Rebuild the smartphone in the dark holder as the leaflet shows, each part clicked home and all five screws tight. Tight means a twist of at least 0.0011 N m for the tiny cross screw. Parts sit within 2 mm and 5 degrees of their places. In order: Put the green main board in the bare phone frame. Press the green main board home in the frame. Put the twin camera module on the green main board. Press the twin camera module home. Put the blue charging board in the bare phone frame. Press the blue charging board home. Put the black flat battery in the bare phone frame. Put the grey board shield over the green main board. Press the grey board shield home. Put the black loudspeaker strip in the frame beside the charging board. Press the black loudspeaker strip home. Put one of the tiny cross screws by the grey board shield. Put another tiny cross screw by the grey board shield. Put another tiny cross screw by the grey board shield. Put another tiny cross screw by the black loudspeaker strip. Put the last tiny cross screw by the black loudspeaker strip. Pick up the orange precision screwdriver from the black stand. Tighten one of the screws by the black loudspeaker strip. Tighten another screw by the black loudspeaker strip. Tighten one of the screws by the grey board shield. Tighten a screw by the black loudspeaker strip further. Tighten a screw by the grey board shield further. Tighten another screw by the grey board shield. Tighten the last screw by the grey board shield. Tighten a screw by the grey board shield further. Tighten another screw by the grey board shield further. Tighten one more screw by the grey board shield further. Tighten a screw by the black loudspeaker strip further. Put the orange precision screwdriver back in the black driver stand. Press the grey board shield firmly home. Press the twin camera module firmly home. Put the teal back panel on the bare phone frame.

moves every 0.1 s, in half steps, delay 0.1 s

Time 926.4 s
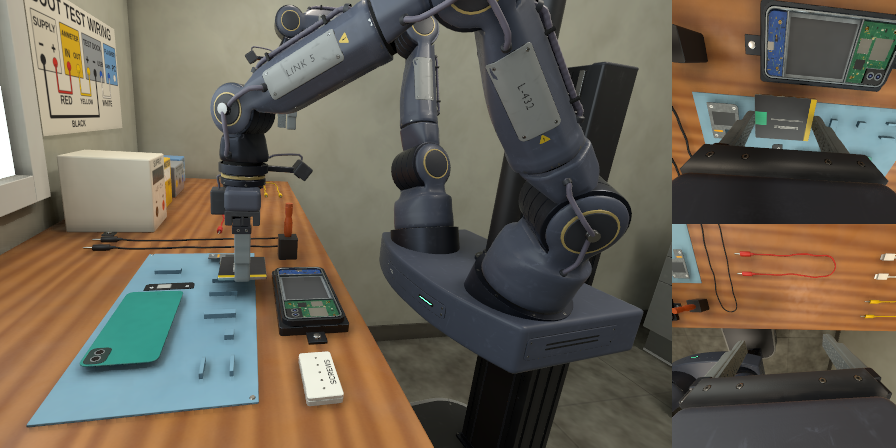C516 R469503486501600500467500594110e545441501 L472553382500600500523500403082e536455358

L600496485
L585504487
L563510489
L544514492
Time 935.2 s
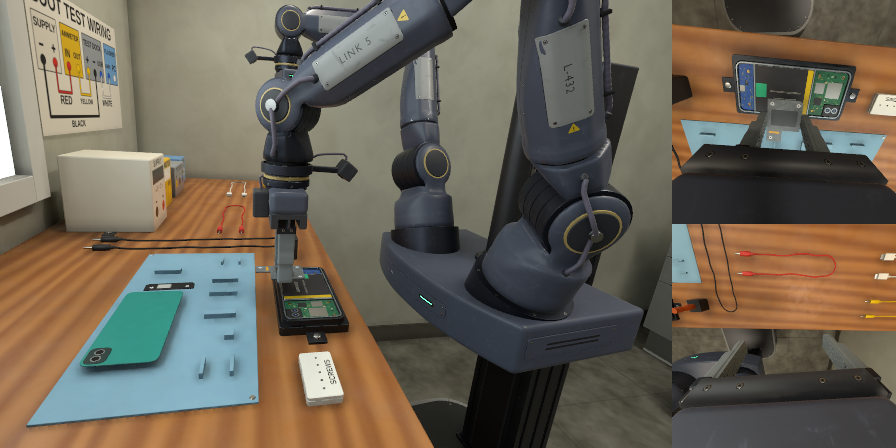C516 R469503486501600500467500594110e545441501 L488552372500600500523500403048e549449352

L558506442
L544508457
L529508470
L517506486
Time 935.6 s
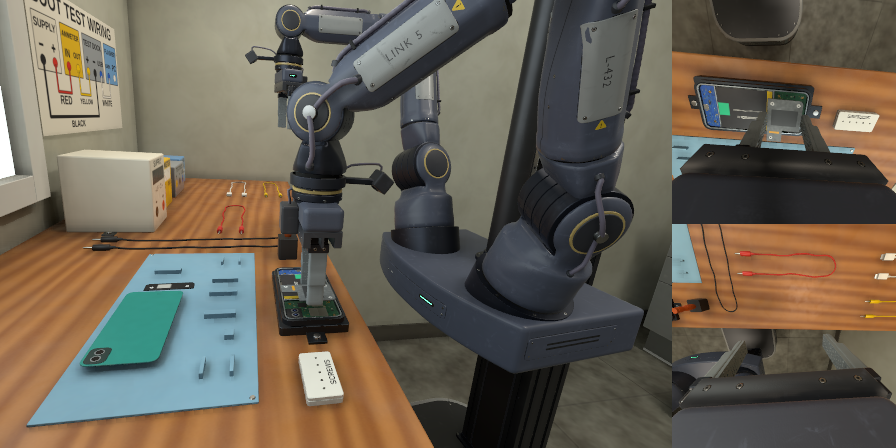C516 R469503486501600500467500594110e545441501 L497554362500600500523500403048e557447348

hold
hold
hold
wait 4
L500508503
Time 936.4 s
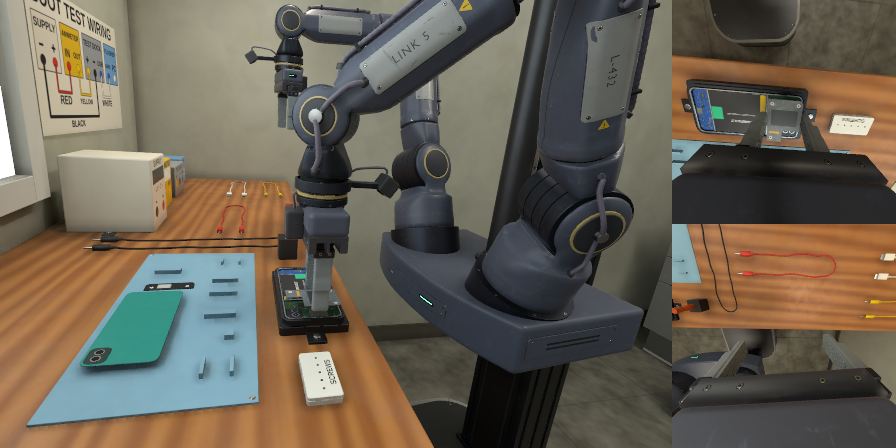C516 R469503486501600500467500594110e545441501 L497554362500600500523500403048e557447348

L500516503
L501518501
L501510499500500500514
L501506499500500500505
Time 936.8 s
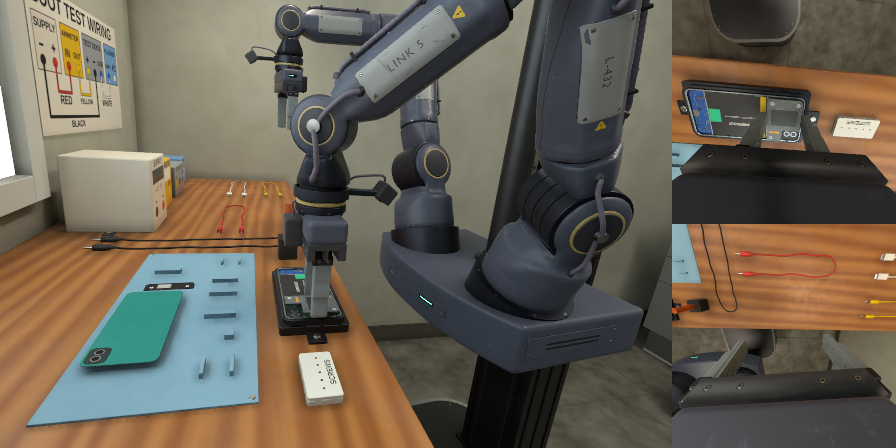C516 R469503486501600500467500594110e545441501 L497557362500600500523500403048e555448348

hold
hold
L503500500
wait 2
L503496500
L503494494
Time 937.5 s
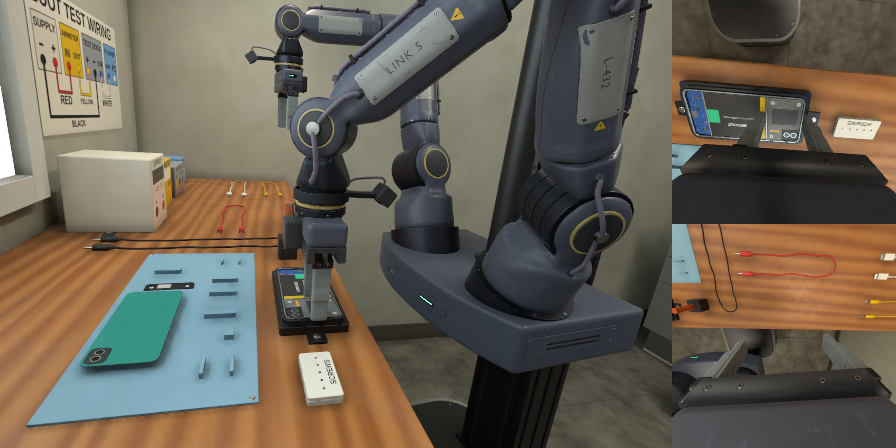C516 R469503486501600500467500594110e545441501 L497557362500600500523500403053e555448348

L504494470
L506498448
L506502456
L504504482
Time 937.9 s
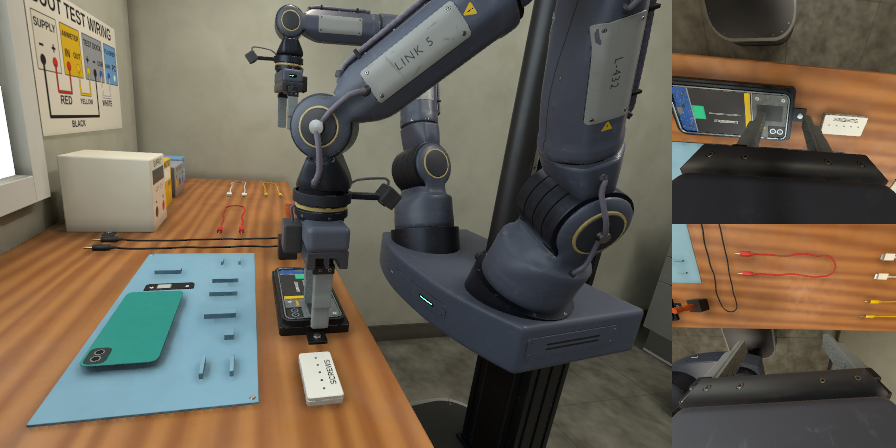C516 R469503486501600500467500594110e545441501 L498557355500600500523500403053e557448346

L501506499
L501508501
L501506501
hold
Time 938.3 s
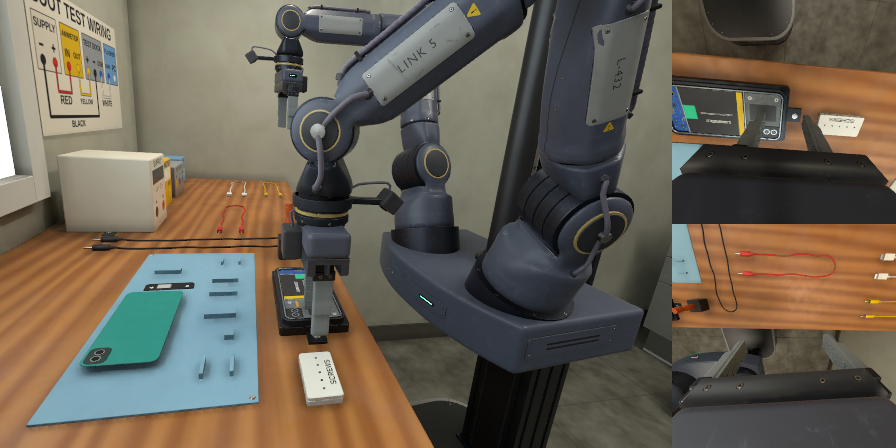C516 R469503486501600500467500594110e545441501 L498558354500600500523500403053e556448345

hold
L489496506
L471486513499498501478
L448480522
L433482530
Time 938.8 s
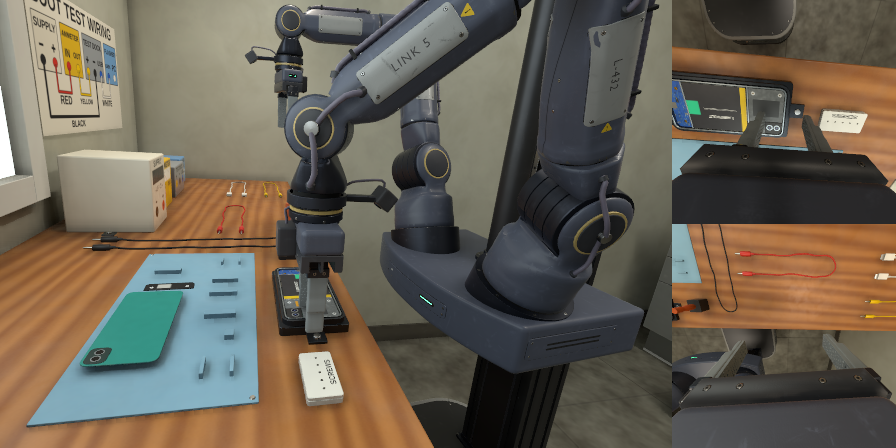C516 R469503486501600500467500594110e545441501 L494556356500600500523500403053e553449347

L413484536500498500500
L402488541
L395490543500498500500
L393494544
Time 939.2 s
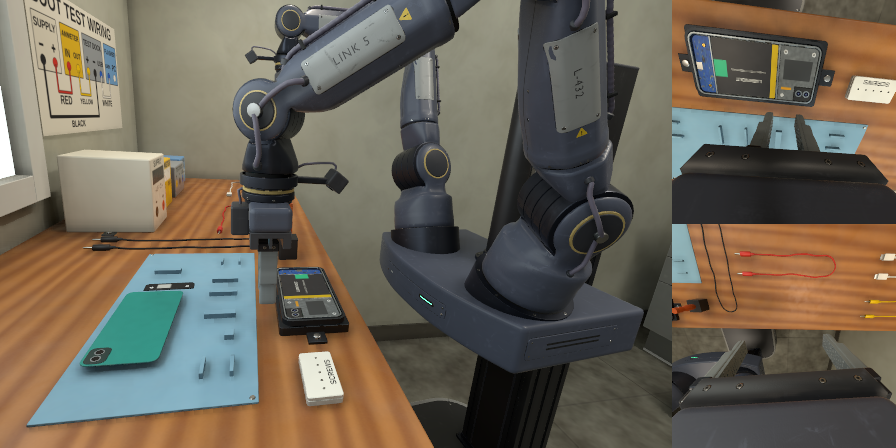C516 R469503486501600500467500594110e545441501 L475553364500600500524500403031e539455352

L395498543500496503500
L396500541
L407502538
L421504533500498500500
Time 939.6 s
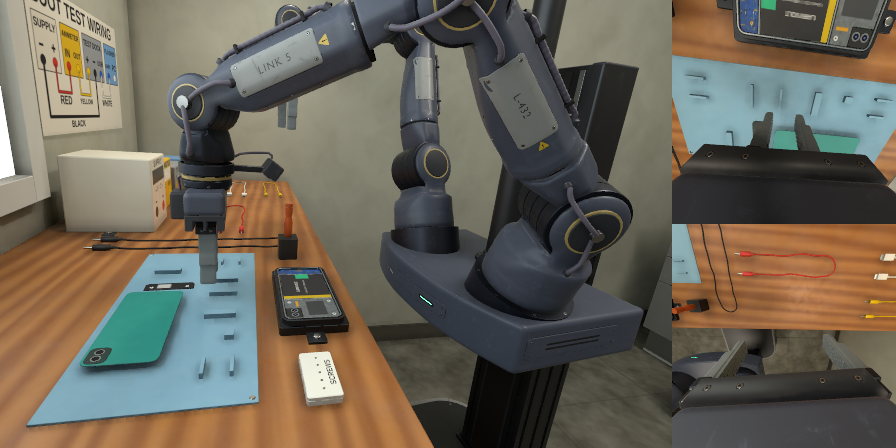C516 R469503486501600500467500594110e545441501 L454553373500600500526500404031e524466360

L440506525
L459508516
L479504507
hold
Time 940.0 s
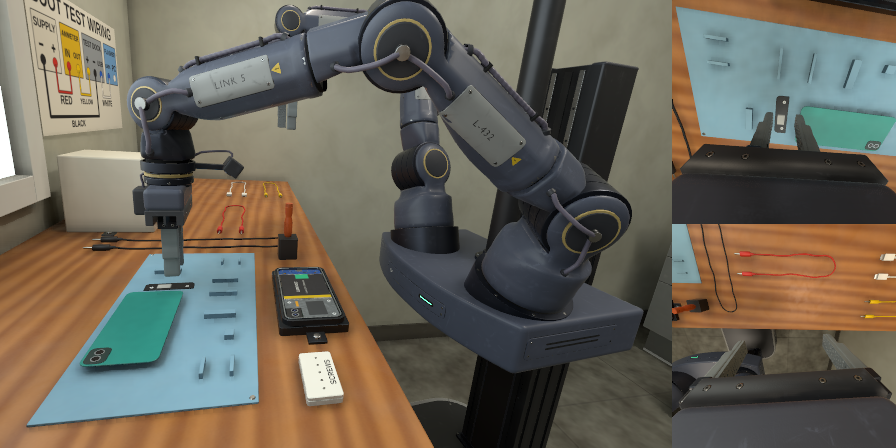C516 R469503486501600500467500594110e545441501 L442555378501600500527500404031e516475365

hold
hold
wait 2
L503498497
hold
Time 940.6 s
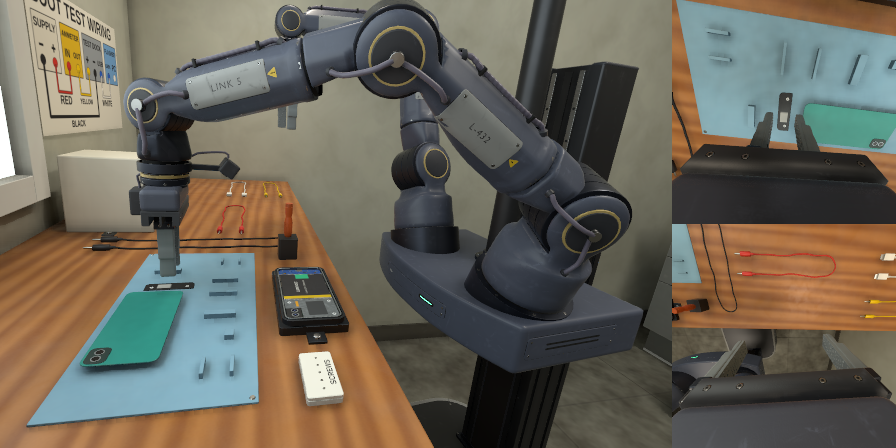C516 R469503486501600500467500594110e545441501 L442555378500600500527500404031e516475365

hold
hold
L501518499
L499538499
L499538499
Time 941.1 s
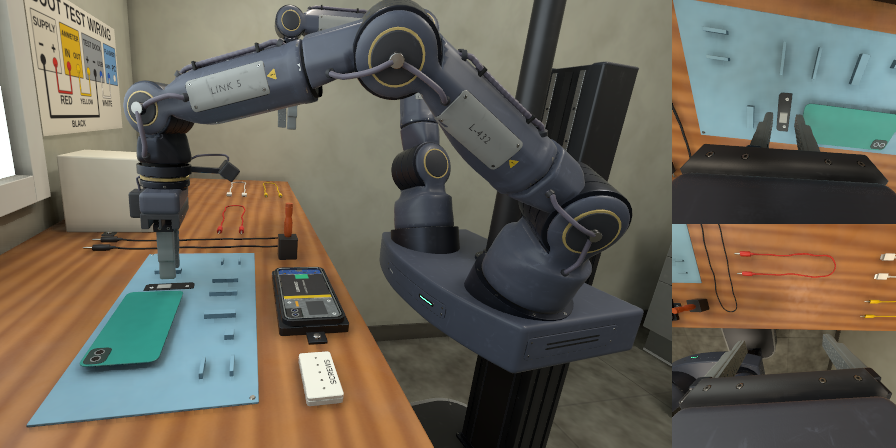C516 R469503486501600500467500594110e545441501 L441559377500600500527500404031e515476364

L500522500
L503508500
hold
hold
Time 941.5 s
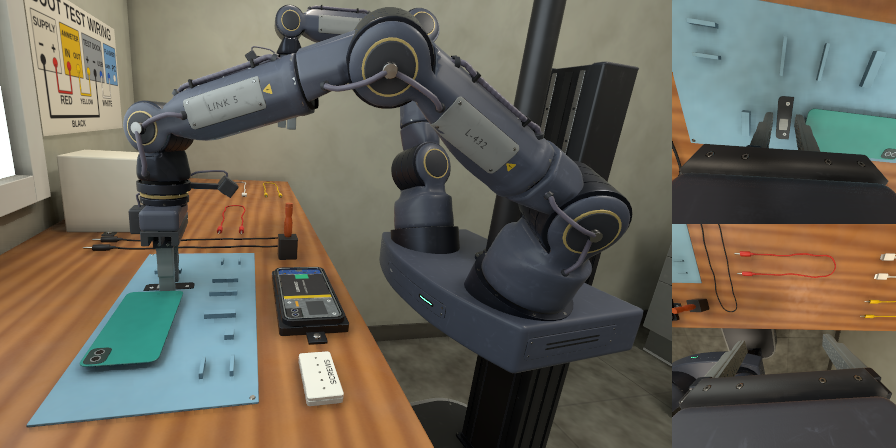C516 R469503486501600500467500594110e545441501 L441562378500600500527500404031e514478364

L501500499500500500486
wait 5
L504500499500500500495
hold
hold
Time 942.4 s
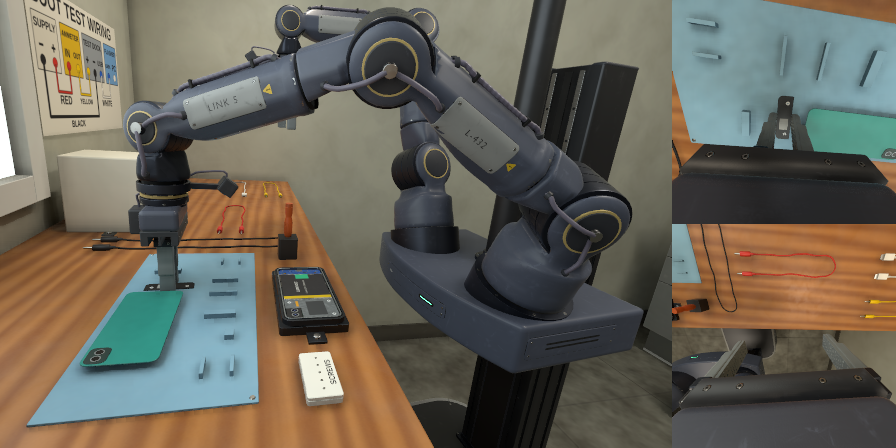C516 R469503486501600500467500594110e545441501 L441562378500600500527500404020e514478364

hold
L503490500
L506478500
L524466507
L551464516501502501500
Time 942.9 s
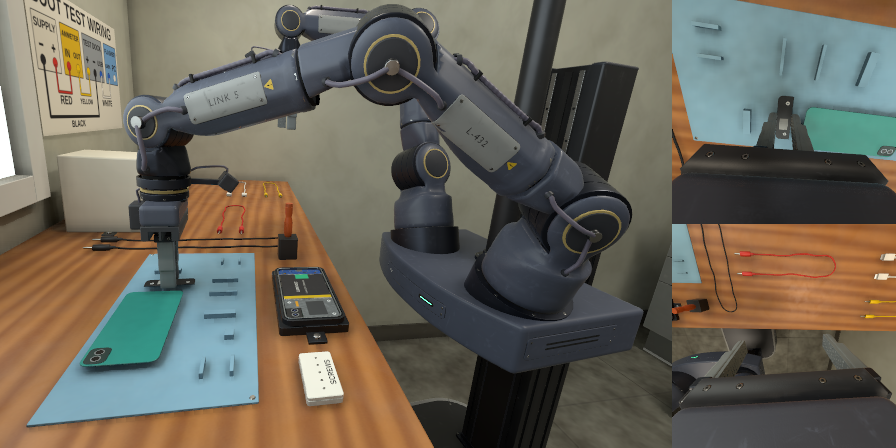C516 R469503486501600500467500594110e545441501 L443559378500600500527500404020e516475364

L577466524
L591476527500502500500e559436485
L600484529
L604490531501502499500
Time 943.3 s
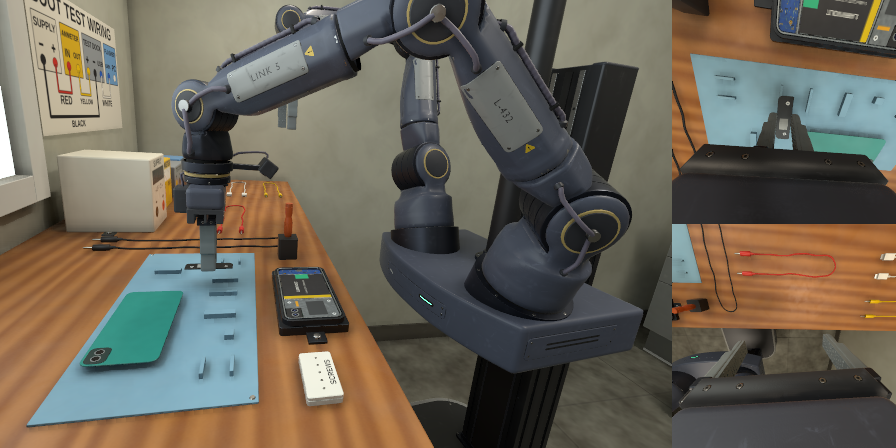C516 R469503486501600500467500594110e545441501 L460553383499600500526500403020e528461362

L601494531501504499500
L601496531
L590500528500502500500
L582502524500502500500
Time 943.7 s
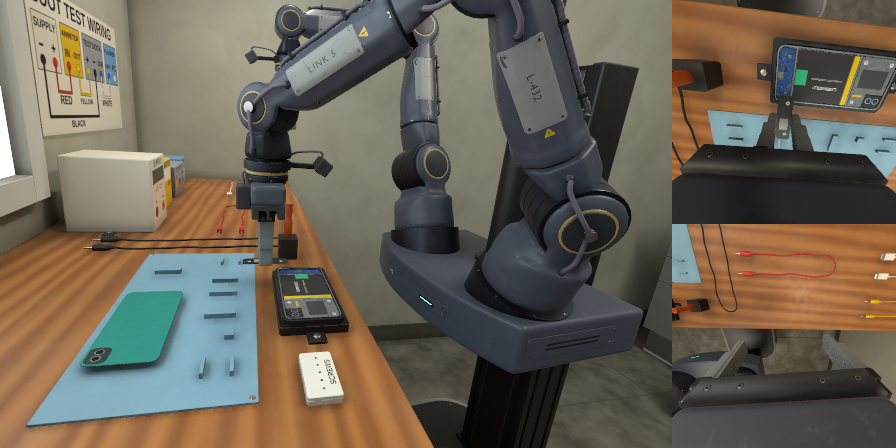C516 R469503486501600500467500594110e545441501 L480553389499600500524500403020e540452361

L561506517
L540508511
L520506505
L509502503
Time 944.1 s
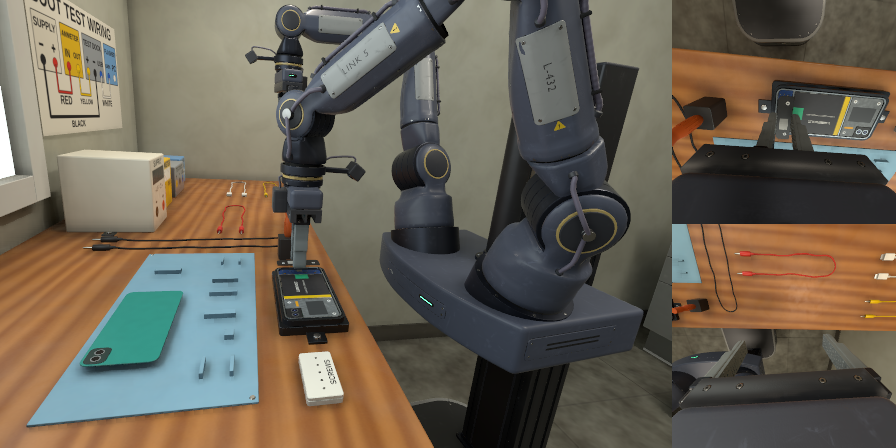C516 R469503486501600500467500594110e545441501 L489554392500600500523500403020e544449361

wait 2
L501498499
hold
L501504499
L501512499500502500500
L501516499
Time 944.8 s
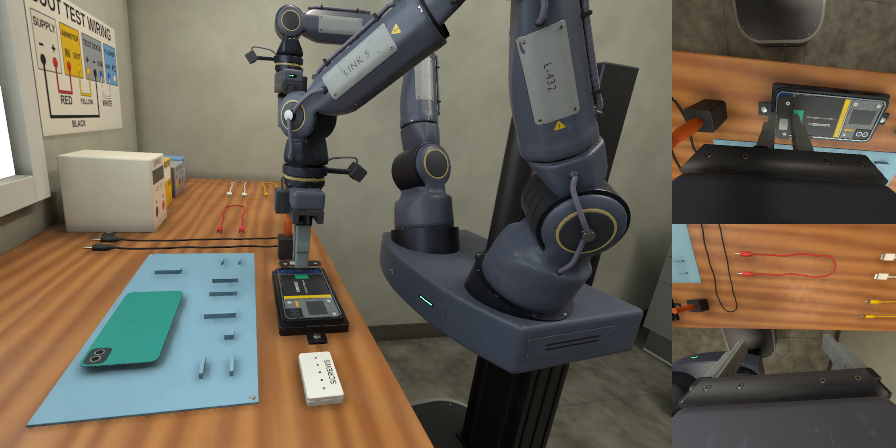C516 R469503486501600500467500594110e545441501 L489555392500600500523500403020e544449362

L503512500
L503506500500500500514
L503502500500500500506
hold
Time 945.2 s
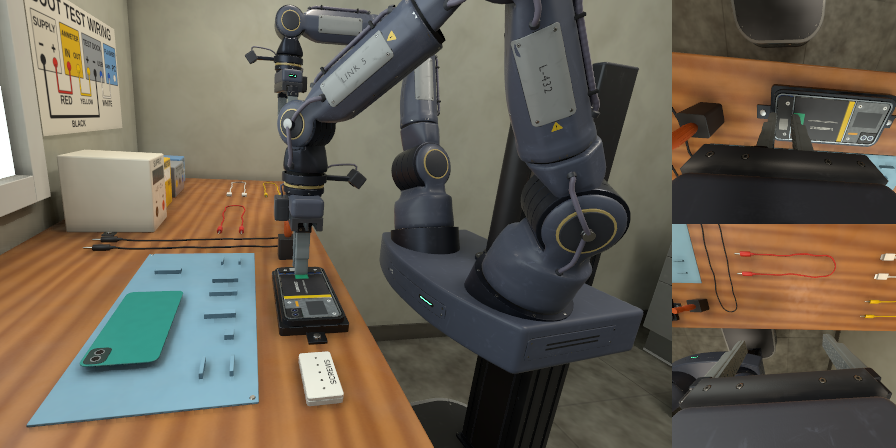C516 R469503486501600500467500594110e545441501 L489557392500600500522500403020e543450362

hold
hold
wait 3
L501496499
L501494501
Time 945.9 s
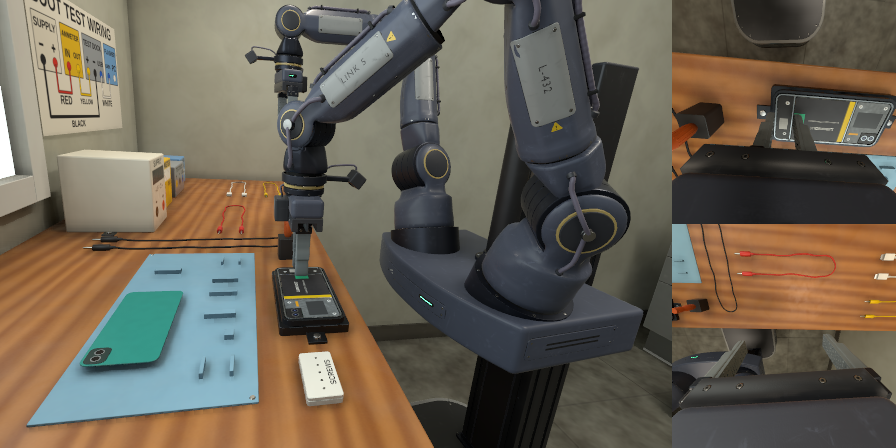C516 R469503486501600500467500594110e545441501 L489557392500600500522500403026e543450362

L499494516
L496498527
L498502523
L500506508
